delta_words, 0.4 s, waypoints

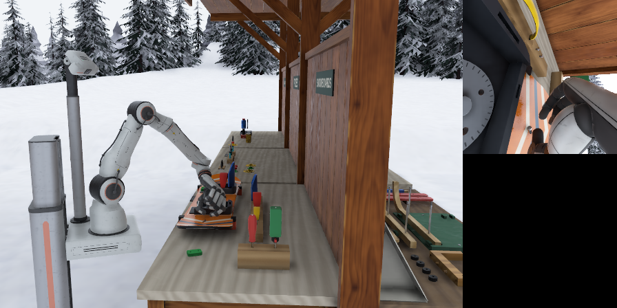R -113 599 1826, -34 75 -57, 86 0 -51, 10, tips 24 44 155, 25 89 157, 9 61 105, -14 57 94, -30 56 84. Base. Camera 677, 0 17 99, 100 0 0

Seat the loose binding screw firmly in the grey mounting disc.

R right 3 down 6 away 9 tipnear 6 cw 1 tipleft 4 close 1t500500500i500500500m499500500r500500500l500500500 B500500500
